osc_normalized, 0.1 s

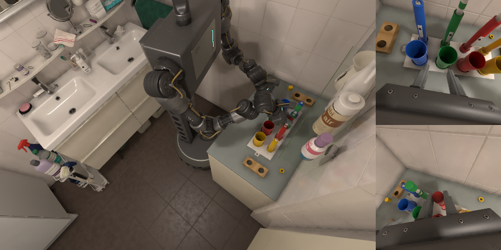R 574 -26 231, 65 26 -71, 37 -93 0, 25. L 469 114 109, 59 -16 -79, -26 -96 0, 44. Base. Camera 470 -590 1093, -34 34 -88, 87 47 -16

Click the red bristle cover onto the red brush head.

[-0.001, 0.000, -0.013, 0.000, 0.000, 0.000, 0.73, 0.000, 0.000, 0.000, 0.000, 0.000, 0.000, 0.20, 0.000, 0.000, 0.000]
